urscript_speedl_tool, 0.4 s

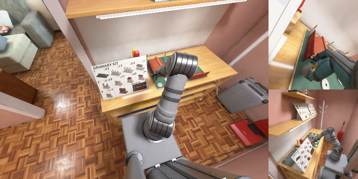R 210 660 553, 0 100 0, 18 0 98, 32, tips 13 17 105, 18 61 106, 3 62 105. Base. Head -15 58. Camera 716, 0 85 53, 100 0 0

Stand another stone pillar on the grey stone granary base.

speedl(in_tool([0.000, 0.000, 0.000, 0.00, 0.00, 0.00]), a=5)
rq_move(207)
set_thumb([0.000, 0.013, 0.000])
set_index([0.000, -0.017, 0.000])
set_middle([0.000, -0.014, 0.000])
set_base([0.000, 0.000, 0.000])
set_head([0.00, 0.00])
